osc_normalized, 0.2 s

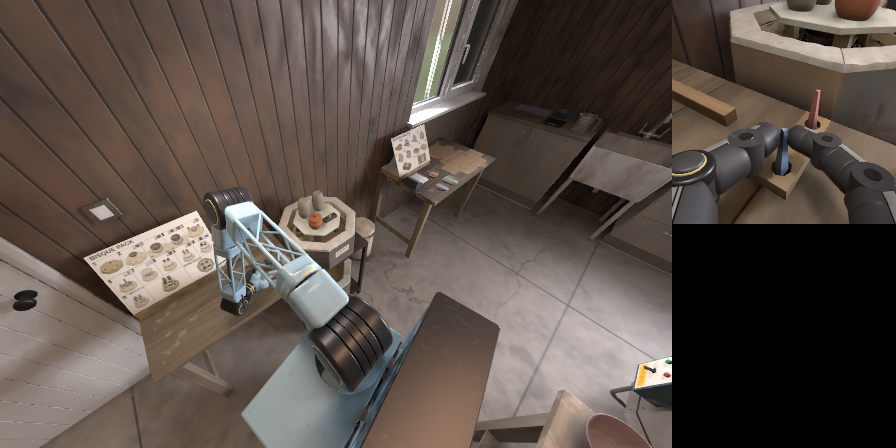R 654 -179 57, 30 -91 -28, -95 -31 -2, 4, tips 0 -15 176, 30 116 164, 0 12 179, -30 120 161. Base. Head -52 46. Camera -10 140 1031, 42 -55 -72, -79 -61 0

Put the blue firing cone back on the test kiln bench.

[0.000, 0.000, 0.000, 0.000, 0.000, 0.000, 0.93, 0.000, -0.006, 0.000, 0.000, 0.000, 0.000, 0.000, 0.007, 0.000, 0.000, 0.000, 0.000, 0.000, 0.000, 0.000, 0.000, 0.000]
